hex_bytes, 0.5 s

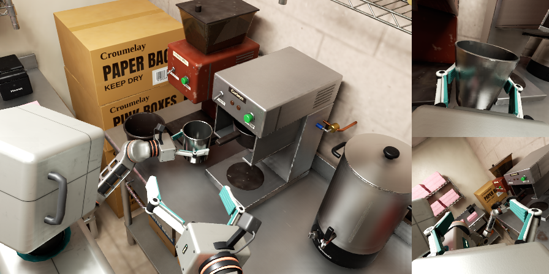R 2 533 463, -28 7 96, 89 38 24, 144. L 40 975 1077, 92 11 38, 38 0 -92, 108. Camera 1092, 4 66 75, 100 -6 0

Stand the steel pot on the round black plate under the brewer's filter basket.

800800800800800800000846B79AB46BC80781C50D
